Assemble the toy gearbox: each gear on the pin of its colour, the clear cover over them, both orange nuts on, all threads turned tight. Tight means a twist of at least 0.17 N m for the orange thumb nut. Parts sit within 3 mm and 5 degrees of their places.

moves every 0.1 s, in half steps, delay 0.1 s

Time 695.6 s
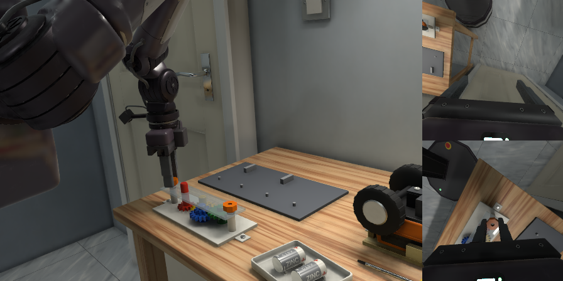C516 R470582457500600500542500591024e500469403 L430523539500600500424500566110e375455487

R502500496500614500500
R502500496500612500500
R502500496500614500500
R502500496500614500500
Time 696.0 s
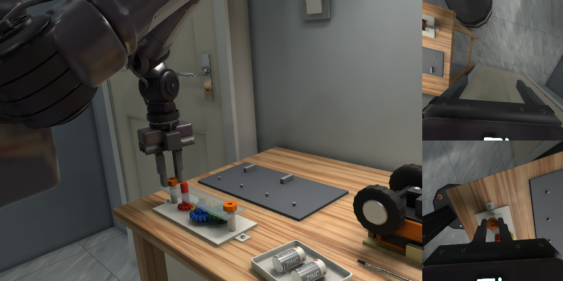C516 R470582457500600500596500527024e505475402 L430523539500600500424500566110e375455487

R500500496500614500500e514526501
R500500496500614500500
R500500496500614500500
R500500496500612500500
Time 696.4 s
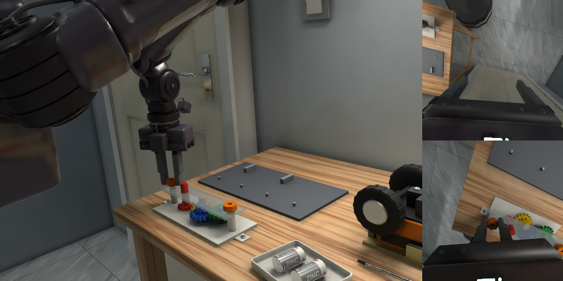C516 R470582457500600500582500443024e509482401 L430523539500600500424500566110e375455487

R500500496500612500500e508522501
R500500496500614500500
R500500496500614500500e504514502
R500500496500614500500e498504504
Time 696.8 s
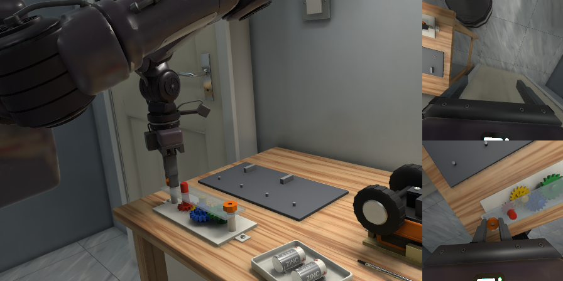C516 R470582457500600500511500401024e511486401 L430523539500600500424500566110e375455487

R500500496500614500500
R500500498500614500500e496500504
R500500498500614500500
R500500498500612500500e496494502
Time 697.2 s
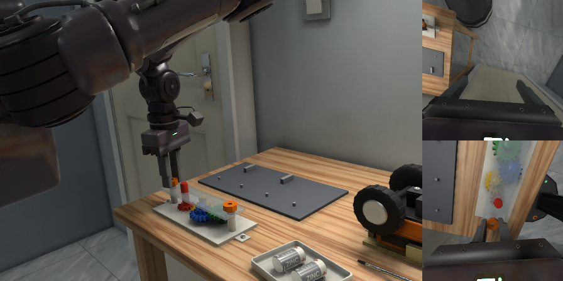C516 R470582457500600500431500428024e511487401 L430523539500600500424500566110e375455487

R500500498500614500500
R500500498500614500500e500508504
R500500498500614500500e496498504
R500500498500606500511
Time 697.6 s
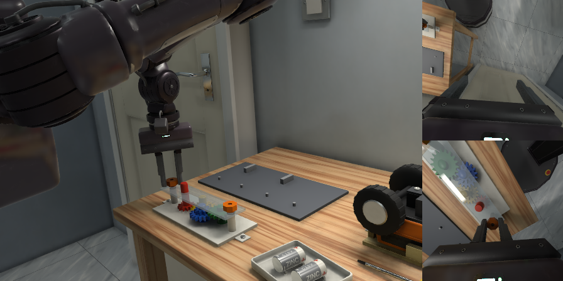C516 R470582457500600500400500506024e511486401 L430523539500600500424500566110e375455487

R500498498500566500500
hold
hold
R500498498500500500500
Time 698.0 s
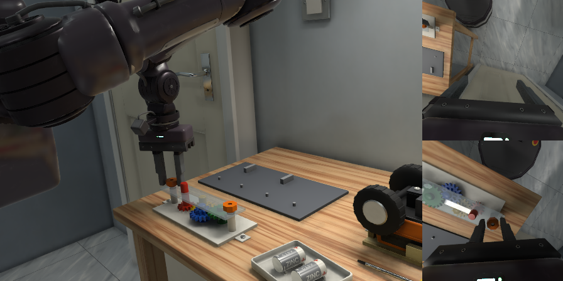C516 R470582457500600500406500534035e511488401 L430523539500600500424500566110e375455487

hold
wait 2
R500500498500456500500e492486503
R500500498500412500500
R500498496500398500500
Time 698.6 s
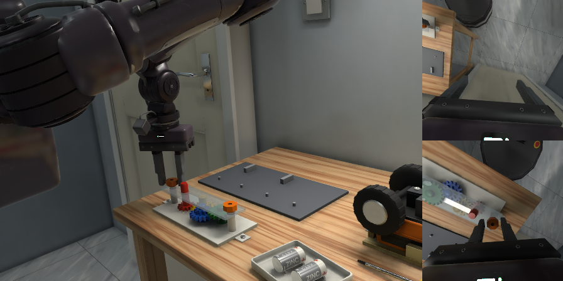C516 R470582457500600500401500512035e510485401 L430523539500600500424500566110e375455487

R500498496500398500500e488476503
R500500498500398500500
R500498498500398500500
R500498498500398500500e486476503
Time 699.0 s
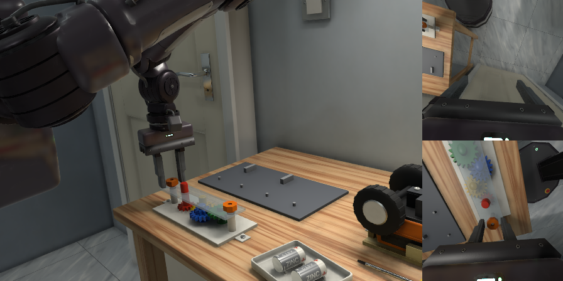C516 R470582457500600500421500439035e508480402 L430523539500600500424500566110e375455487

R500498498500396500500
R500498498500396500500
R500500496500398500500e482476504
R502500496500398500500
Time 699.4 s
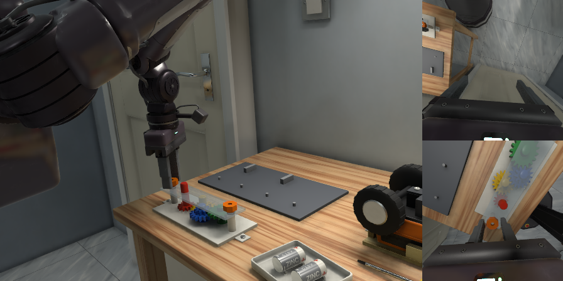C516 R470582457500600500488500401035e504474402 L430523539500600500424500566110e375455487

R502498498500398500500
R500498498502398500500e478474504
R500498498502396500500
R500498498500396500500
